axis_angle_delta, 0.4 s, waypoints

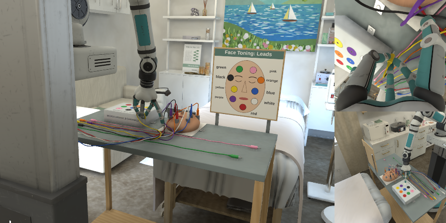R 572 26 67, 21 20 -96, -92 38 -12, 8, tips 0 -12 145, 95 -31 142, 8 10 146, -6 9 146, -95 -31 142. Base. Camera -589 -612 430, 88 40 -25, 41 -91 3

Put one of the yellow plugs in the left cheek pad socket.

position: -0.5 -1.3 9.0; rotation: -0.62 0.27 0.73 0.6; gripper: 0.0; thumb: 0.0 0.7 -0.4; index: -0.5 0.1 0.3; middle: -0.5 -0.7 -0.4; ring: 0.4 -0.6 -0.4; little: 0.5 0.2 0.2
base: -0.1 0.0 0.0
